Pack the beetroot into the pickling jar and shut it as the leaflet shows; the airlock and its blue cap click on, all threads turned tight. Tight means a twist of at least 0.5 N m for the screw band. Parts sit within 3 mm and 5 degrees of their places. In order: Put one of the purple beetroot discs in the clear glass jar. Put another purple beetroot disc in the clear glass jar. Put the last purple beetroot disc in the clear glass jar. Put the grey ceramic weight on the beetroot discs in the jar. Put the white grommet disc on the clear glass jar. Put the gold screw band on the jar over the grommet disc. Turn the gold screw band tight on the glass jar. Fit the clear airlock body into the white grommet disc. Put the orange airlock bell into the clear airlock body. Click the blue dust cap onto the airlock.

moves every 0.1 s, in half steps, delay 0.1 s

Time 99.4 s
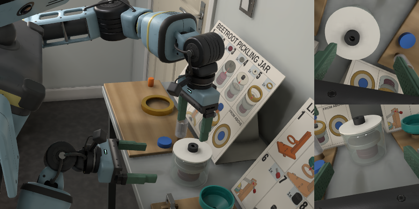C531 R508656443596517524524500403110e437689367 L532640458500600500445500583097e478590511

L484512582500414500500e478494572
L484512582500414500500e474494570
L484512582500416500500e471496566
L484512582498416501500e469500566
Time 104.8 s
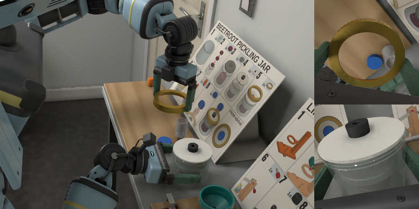C531 R536663451596517523524500403106e454686375 L523644495500600500581500441106e462582542

R498500501500498500496 L519488430499412498500
L519490430500412500500
R500500500500500500496 L520492428500418500500e525480432
L520494418500446500500
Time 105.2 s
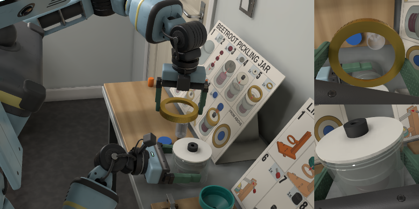C531 R536663451596517524524500403100e454686374 L527642479500600500600500504106e469579530

R498500501501500502490 L523494407500476500500
R498500501501500502490 L523498407
R498500501500500500490 L522500412499498498500
L517502434
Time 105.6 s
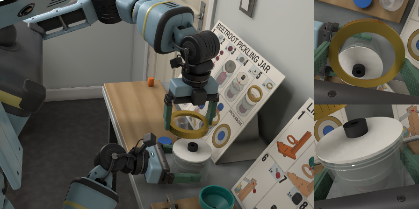C531 R536663451596517524524500403099e454686375 L531641459499600500596501530106e475579511

L512502456
L506500480
hold
L500500500
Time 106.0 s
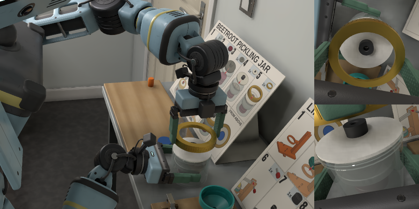C531 R536663451596517523524500403099e454686375 L534641449500600500595500530106e477581501

hold
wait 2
L498512501
L499524503
L499528503
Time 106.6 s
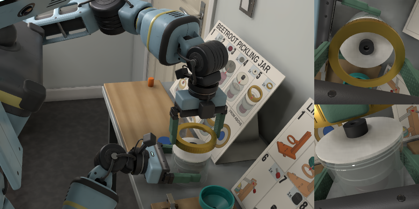C531 R536663451596517523524500403099e454686375 L534642449500600500595500530106e477581501

L498526501
L498522501
L498518501
L500514500
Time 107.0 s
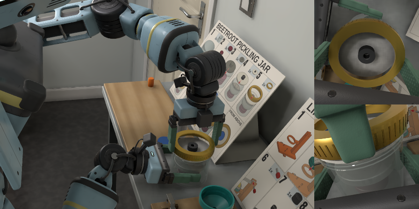C531 R536663451596517523524500403099e454686375 L534648449500600500595500530106e478584502

L500512500
L500508500
hold
hold
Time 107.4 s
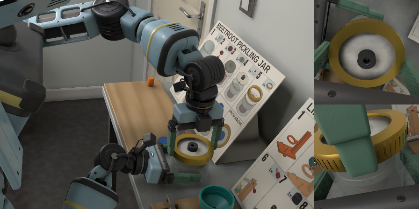C531 R536663451596517523524500403099e454686375 L534651449500600500595500530106e478585502

L500500500500528500500
L500502500500560500500
L500502500502580499500
L500502500502590499500
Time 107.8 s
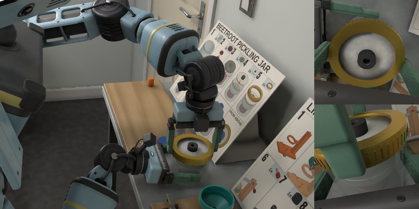C531 R536663451596517523524500403099e454686375 L534651449500600500600500509106e478586502

L502502499502592499500
L502502499502594499500
L502502499502594499500
L502502499502594499500
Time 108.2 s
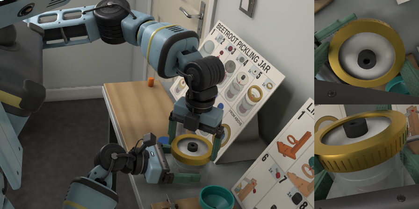C531 R536663451596517523524500403099e454686375 L534651449500600500582500443106e479589503

L502502499502594499500
L502502499500594500500
L502502499500594500500
L502502499502594499500
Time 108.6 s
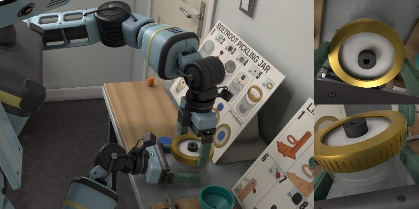C531 R536663451596517523524500403099e454686375 L534651449500600500524500403106e479591504

L502502499500594500500e500502500
L502502499499594498500
L502502499499594498500
L501502497500594500500
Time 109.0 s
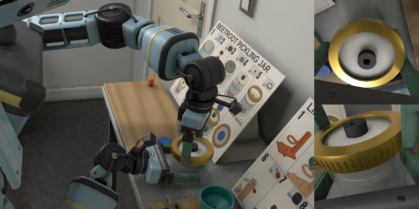C531 R536663451596517523524500403099e454686375 L534651449500600500455500411106e479592504

L501502497500594500500
L501504497500594500500
L501504497499594498500
L501504497500594500500
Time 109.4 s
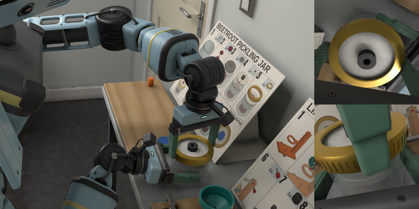C531 R536663451596517523524500403099e454686375 L534651449500600500408500462106e480594504

L501504497500594500500
L501504497500594500500
L501504497500594500500
L501504497500594500500
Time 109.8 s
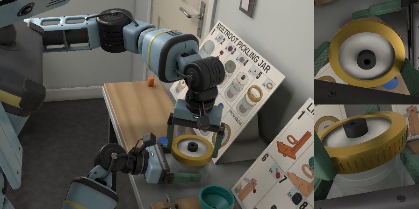C531 R536663451596517523524500403099e454686375 L534651449500600500405500532106e480596505

L501504497500594500500
L501504497500594500500
L501504497500594500500
L499504498500594500500
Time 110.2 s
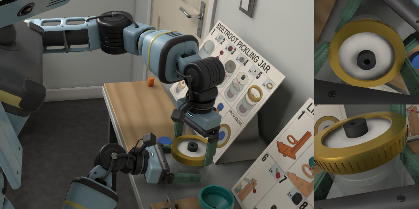C531 R536663451596517523524500403099e454686375 L534651449500600500449500586106e480597505

L499504498500596500500e500498500
L499504498500592500500
L499504498500582500500
L499504498500566500500
